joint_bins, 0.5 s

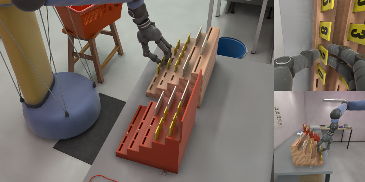R joints 98 59 -114 110 -61 -21 148, 774 -404 55, 37 -7 -93, 91 -16 38, 14, tips 0 -10 176, 15 26 178, -15 27 178. Torso joints 731. Base. Camera 937 -1644 1054, -16 71 -69, 98 18 -4

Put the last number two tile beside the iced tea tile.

128 128 128 128 128 128 128 0 128 137 123 128 118 128 128 118 128 128 128 128 128
